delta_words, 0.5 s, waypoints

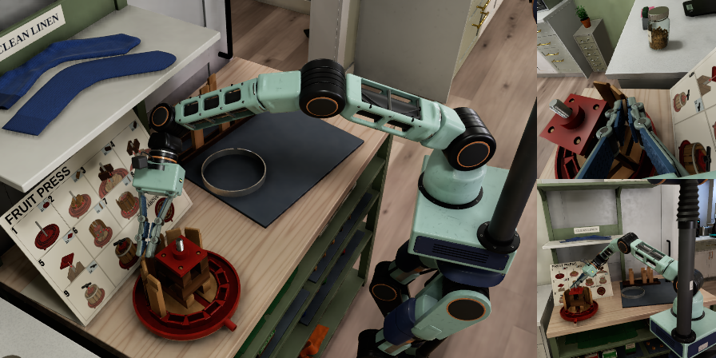R -259 957 813, -14 58 -80, -98 0 18, 7. Base. Camera 1108, 0 68 73, 100 0 0

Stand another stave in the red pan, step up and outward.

R right 1 up 3 tipaway 0 open 15 B500500500
